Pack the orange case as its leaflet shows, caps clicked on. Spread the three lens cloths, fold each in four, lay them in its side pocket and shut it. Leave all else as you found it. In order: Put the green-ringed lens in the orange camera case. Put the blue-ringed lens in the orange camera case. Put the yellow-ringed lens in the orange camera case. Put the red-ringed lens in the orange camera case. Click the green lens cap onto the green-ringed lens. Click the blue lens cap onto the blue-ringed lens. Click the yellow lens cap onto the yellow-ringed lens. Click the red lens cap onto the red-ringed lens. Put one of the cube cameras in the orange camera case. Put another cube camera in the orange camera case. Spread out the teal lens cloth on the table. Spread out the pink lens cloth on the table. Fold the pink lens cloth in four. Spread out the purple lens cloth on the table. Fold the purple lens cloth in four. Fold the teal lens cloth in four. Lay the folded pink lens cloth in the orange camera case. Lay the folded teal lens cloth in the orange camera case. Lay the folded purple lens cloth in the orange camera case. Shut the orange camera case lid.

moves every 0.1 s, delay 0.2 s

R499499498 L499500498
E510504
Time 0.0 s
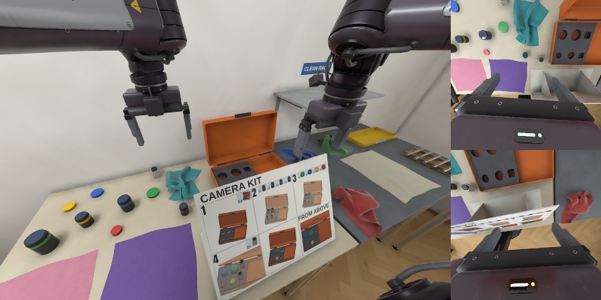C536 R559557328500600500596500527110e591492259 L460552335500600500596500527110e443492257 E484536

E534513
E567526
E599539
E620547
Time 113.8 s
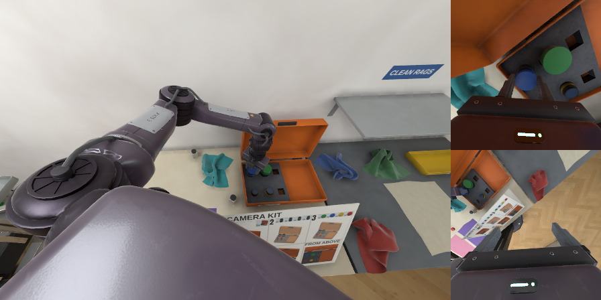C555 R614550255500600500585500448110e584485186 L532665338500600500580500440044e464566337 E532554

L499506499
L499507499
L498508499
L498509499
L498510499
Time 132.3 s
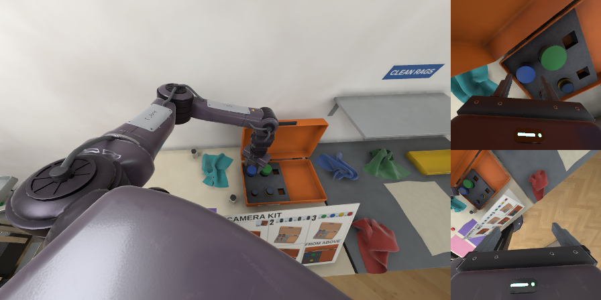C555 R614550255500600500585500448110e584485185 L531658338499600499580500440057e463565337 E532554

hold
hold
L496499498500500500503
L491498497500501500500
L483497495500502499500
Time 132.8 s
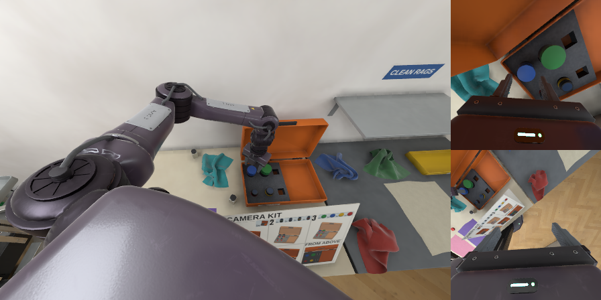C555 R614550255500600500585500448110e584485185 L531658338499600499580500440057e462564337 E532554

L475497493500502499500
L467496491501503499500e470494502
L460495490501504500500
L457496491500504500500
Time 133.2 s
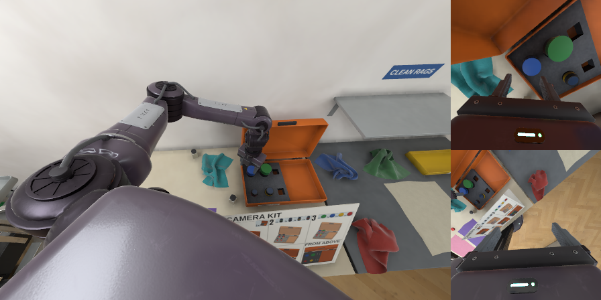C555 R614550255500600500585500448110e584485185 L523657335500600499578500438060e451563338 E532554

L456498493500503500500
L456499496
L457500498
L456500499
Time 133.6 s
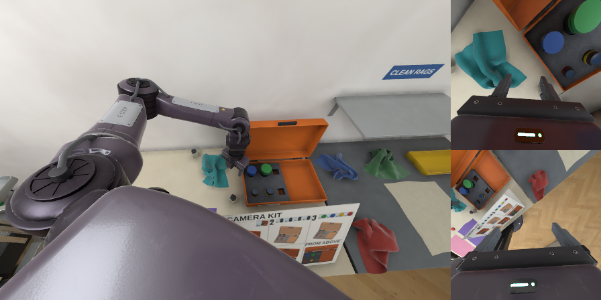C555 R614550255500600500585500448110e584485185 L504655332500600500575500434060e433561335 E532554

L456501500
L456502501
L456502501
L456502502500498500500
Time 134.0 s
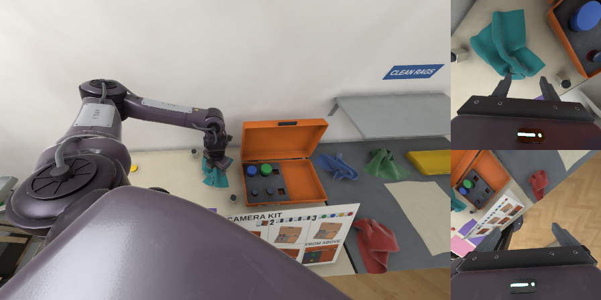C555 R614550255500600500585500448110e584485185 L485656332500600500575500434060e415558328 E532554

L456502503500496500500
L457502504500494500500
L458502504500494500500
L457503504500494500500
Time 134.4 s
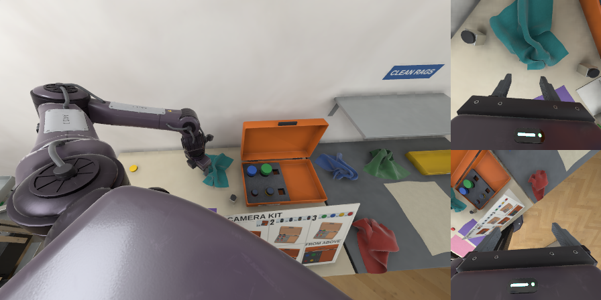C555 R614550255500600500585500448110e585485185 L465657334500600500578500437060e399554316 E532554

L457503505500493500500
L457503505500493500500
L457503505500494500500
L457502505500494500500
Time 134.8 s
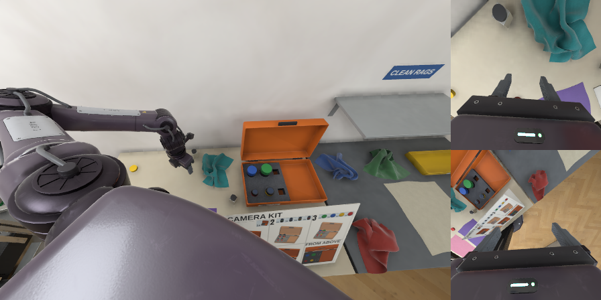C555 R615550256500600500585500448110e585485186 L446658337500600500584499445060e390549305 E532554

L457502505500493500500e488494480
L458502505501493500500e490496481
L458503505501494500500e493496484
L457504505500494501500e494496487
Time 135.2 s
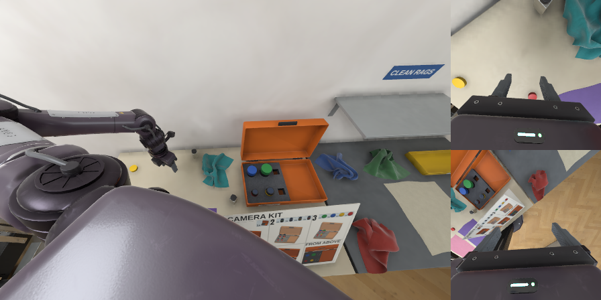C555 R615549256500600500585500448110e585485186 L427660339501600500589499454060e385546295 E532554

L457504505500494501500
L458505506500495500500
L459507506
L459508507
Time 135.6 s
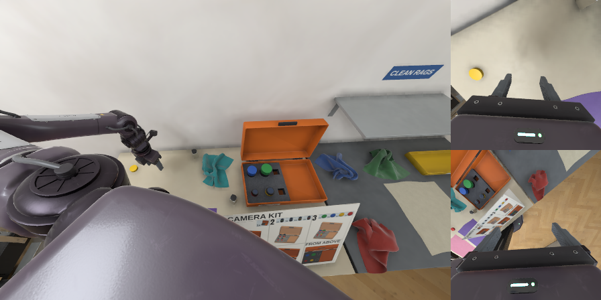C555 R615550256500600500585500448110e585485186 L408662342500600500593500462060e383545291 E532554

L459509507
L460509507
L461509507
L466508506
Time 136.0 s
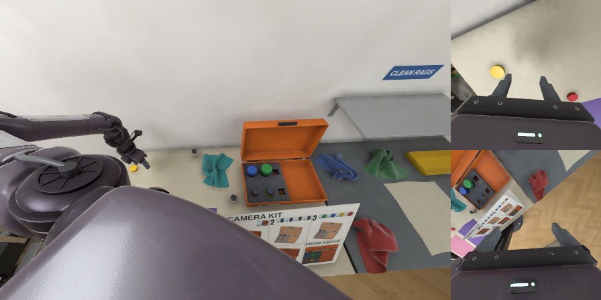C555 R615550256500600500585500448110e585485186 L390666346501600500593499463060e384545293 E532554

L474506505
L482504502
L490501501
L496500499
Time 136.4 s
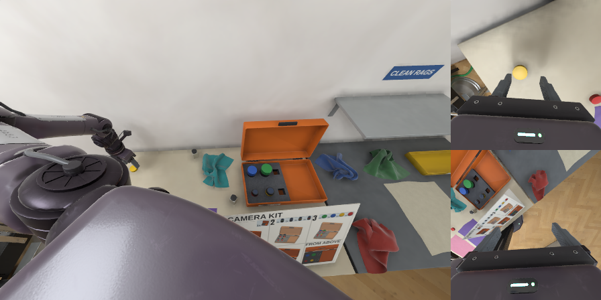C555 R615550256500600500585500448110e585485186 L376670349501600499593499463060e386547297 E532554

L499499499
hold
hold
hold
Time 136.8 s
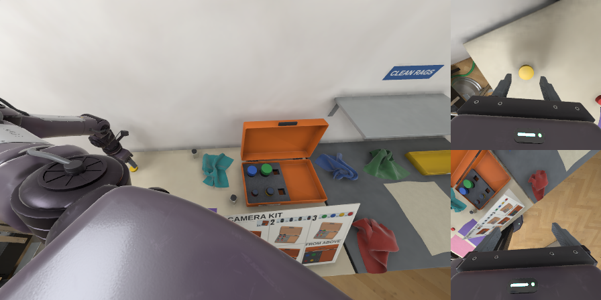C555 R615550256500600500585500448110e585485186 L374670349500600500593500463060e386547297 E532554

hold
L501499498
L502499498
hold
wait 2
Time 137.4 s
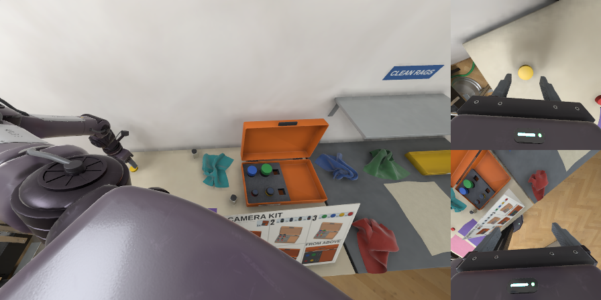C555 R615550256500600500585500448110e585485186 L374670349500600500593500463060e386547297 E532554

L500501499500500500497
L500503499
L500506498
L500509498
L501513499
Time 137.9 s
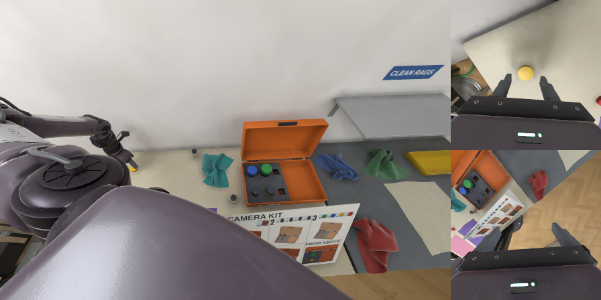C555 R615550256500600500585500448110e585485186 L374672349500600499593500463060e386547298 E532554

L501516499501499500500
L500514499
L500510499
L500507499
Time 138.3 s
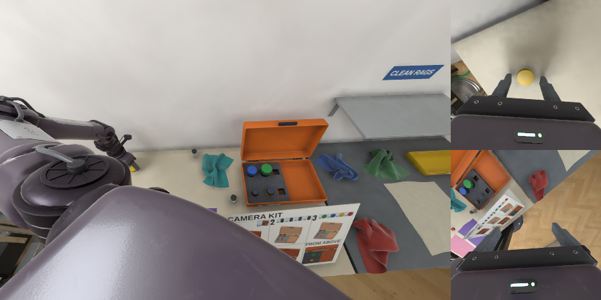C555 R615550256500600500585500448110e585485186 L374679349500600500593500464057e389550302 E532554

L500504499
hold
hold
hold
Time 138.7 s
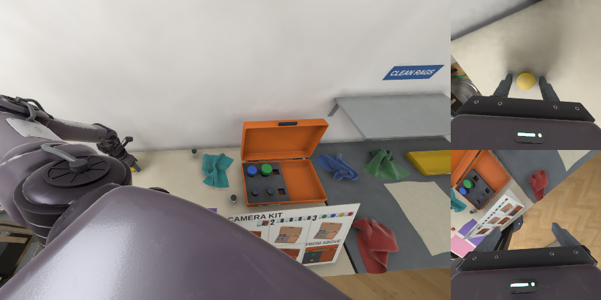C555 R615550256500600500585500448110e585485186 L374681349500600500593500464057e390551304 E532554

L500499499500500500469
hold
hold
hold
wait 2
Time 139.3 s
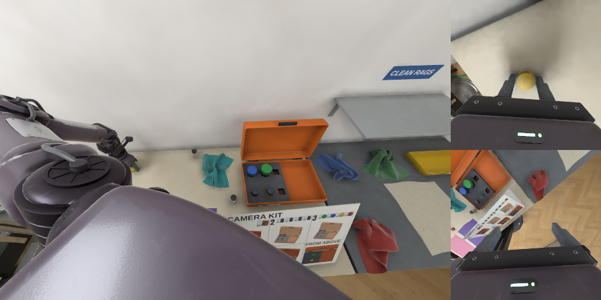C555 R615550256500600500585500448110e585485186 L374681349500600500593500464039e390551304 E532554

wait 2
L501496498
L502491497
L504483496
L506476495500501501500
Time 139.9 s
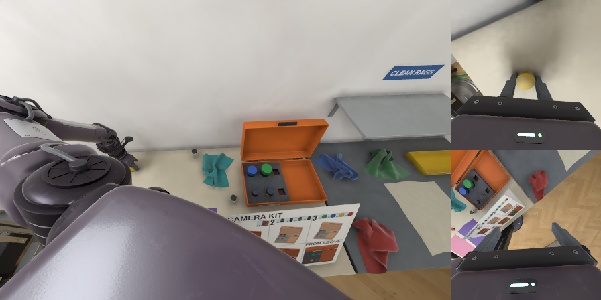C555 R615550256500600500585500448110e585485185 L374680349500600500593500464039e389550303 E532554

L510471493
L516469492
L525476491500502499500
L533485491500504499500e494497485
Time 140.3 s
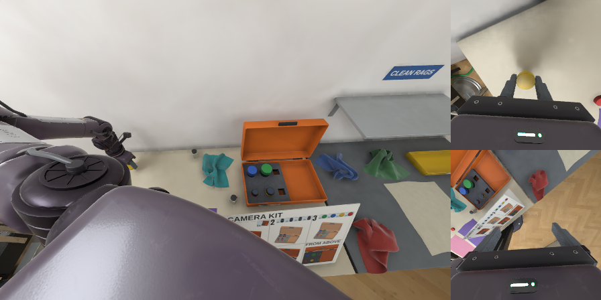C555 R615550256500600500585500448110e585485186 L379668346499600500593501463039e384544293 E532554

L538491490500504500500
L541494490500504500500
L542495490499504500500
L542495489499504500500
